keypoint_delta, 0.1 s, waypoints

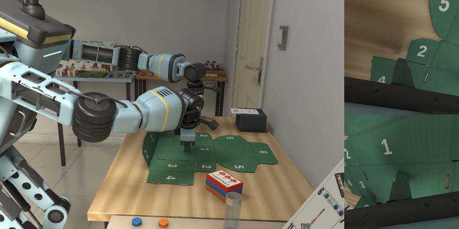R 63 421 985, 3 91 42, -3 42 -90, 0. L 113 392 1190, 8 100 1, -6 1 -100, 0. Base. Camera 437, 1 29 96, 100 -2 0

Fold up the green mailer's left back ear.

R499509501497501499497500499 L507534504511498502511498502 B500500500
